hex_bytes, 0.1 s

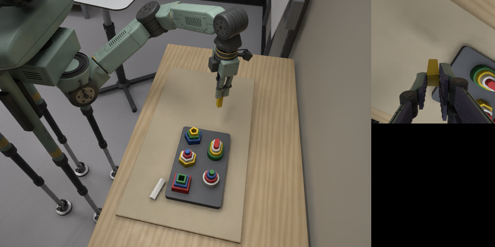R 119 632 638, 0 100 0, 30 0 -95, 15. Base. Camera 820, 0 79 62, 100 0 0

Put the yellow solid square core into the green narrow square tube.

7418E38028087F688DEE0800800800
